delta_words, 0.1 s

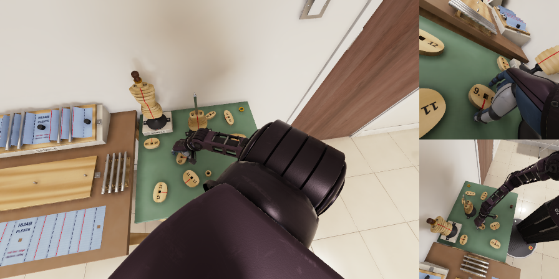R -129 714 313, -3 100 -8, -94 0 34, 43, tips 12 1 105, 13 78 106, 5 37 56, -8 34 51, -18 34 45. Base. Head -49 61. Camera 730, 0 87 49, 100 0 0

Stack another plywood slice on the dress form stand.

R right 1 up 13 away 1 tipnear 2 tipleft 1 open 3t500497500i500501500m500499505r500499503l501498503 B500500500 E501500
